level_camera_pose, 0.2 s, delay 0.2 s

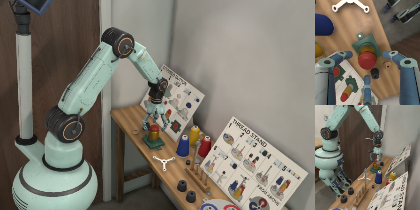R 56 941 1324, 1 100 0, -88 1 47, 81, tips 0 -48 147, 42 24 147, -41 23 146. Base. Camera 1051, 4 52 85, 100 -8 0
R514735581501600500412501547081t500500500i500500500m500500500 B500500500

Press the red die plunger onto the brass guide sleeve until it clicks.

R508719575510599508412505547080i499500500
